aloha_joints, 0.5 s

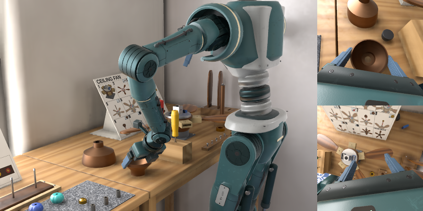R joints 62 72 -55 118 80 -82 19, 448 -299 1100, 32 14 -94, 41 -91 0, 82. L joints 49 77 -123 118 -51 -38 120, 292 303 827, 67 -25 -70, -35 -94 1, 98. Torso joints 504. Base. Camera -552 1388 1358, 55 -80 -23, -82 -57 -1
[0.850, 1.349, -2.155, 2.066, -0.889, -0.662, 2.096, 0.89, 1.084, 1.249, -0.955, 2.065, 1.395, -1.438, 0.331, 0.75, 0.504, 0.000, 0.000, 0.000]

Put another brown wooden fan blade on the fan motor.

[0.852, 1.349, -2.157, 2.069, -0.874, -0.663, 2.080, 1.00, 0.934, 1.219, -0.990, 1.871, 1.152, -1.096, 0.368, 0.22, 0.504, 0.000, 0.000, 0.000]
